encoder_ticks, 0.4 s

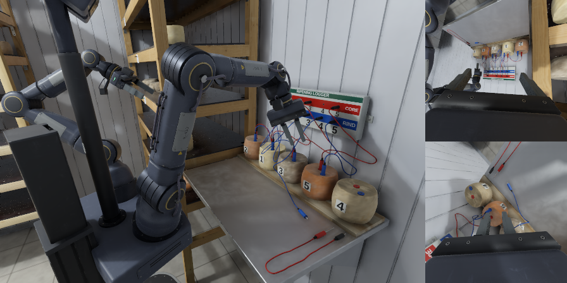R joints -5 7 -12 88 -41 73 -27, 447 -423 1146, 16 -38 -91, -41 81 -41, 26. L joints -31 -39 8 113 4 64 -17, 229 103 1292, 52 -63 -58, 77 64 0, 110. Torso joints 519. Base. Camera -213 -681 1404, 67 65 -36, 68 -73 -5
1990,2130,1914,3047,1580,2873,1746,26,1695,1607,2144,3338,2094,2778,1853,110,519,0,0,2048

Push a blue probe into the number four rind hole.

2055,2243,1890,3095,1527,2834,1510,26,1695,1607,2144,3338,2094,2778,1853,110,519,0,0,2048
